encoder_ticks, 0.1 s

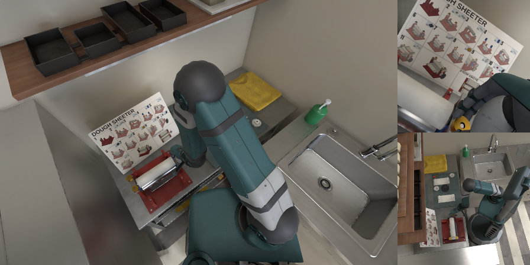R joints -42 43 140 -41 13, 340 285 180, -7 12 -99, 85 52 1, 17, tips 11 31 124, 23 59 125, 6 66 125. Torso joints 884. Base. Camera 7 175 971, 53 0 -85, 1 -100 0
1568,2539,3639,1580,2198,17,11,31,124,23,59,125,6,66,125,884,0,0,2048

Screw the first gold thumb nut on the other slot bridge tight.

1576,2541,3641,1576,2216,2,20,67,107,20,44,119,5,47,117,884,0,0,2048
